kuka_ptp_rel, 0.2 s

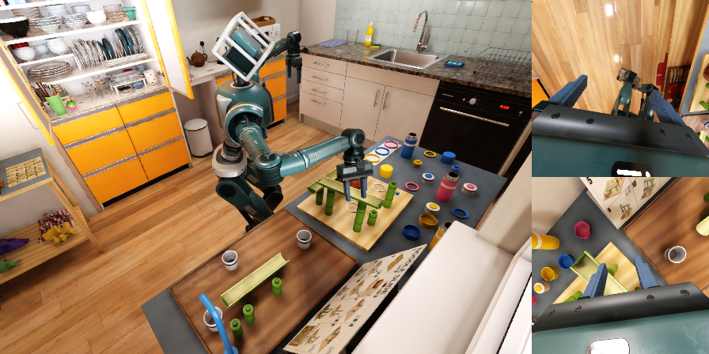R joints 96 79 -90 103 -109 99 -79, 426 -501 243, 8 -36 -93, -98 -18 -1, 48. L joints 146 80 -110 119 -63 116 -116, 302 359 388, 1 0 -100, 34 -94 1, 110. Torso joints 364. Base. Camera 131 -1189 896, -2 79 -62, 100 -3 -6

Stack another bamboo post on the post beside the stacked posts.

R: PTP_REL {A1 -1.45, A2 7.85, A3 0.11, A4 4.20, A5 -1.00, A6 -1.72, A7 -0.21}
